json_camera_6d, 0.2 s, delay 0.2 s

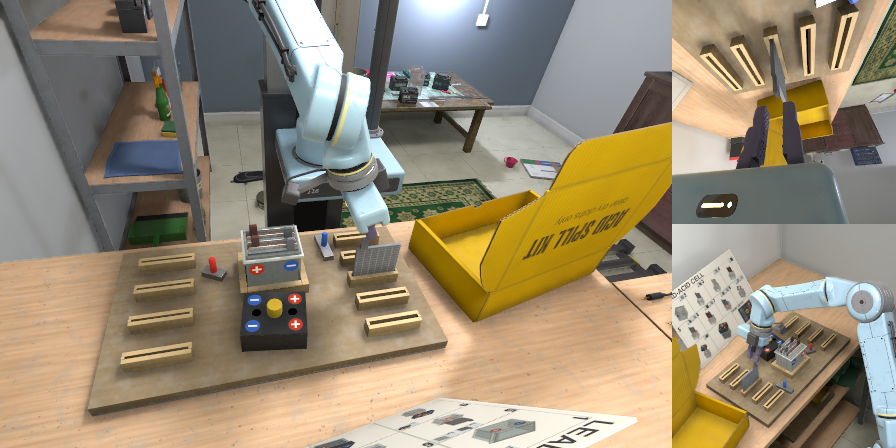R 46 -3 583, 25 69 68, -24 -63 73, 17. Camera 513, 8 -77 -63
{"arm": {"position": [0.046, -0.003, 0.583], "rotation": [-0.939, 0.345, -0.013, -0.243, -0.634, 0.734], "gripper": 0.017}}

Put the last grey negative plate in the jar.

{"arm": {"position": [0.045, 0.003, 0.588], "rotation": [-0.939, 0.344, -0.012, -0.242, -0.634, 0.735], "gripper": 0.017}}
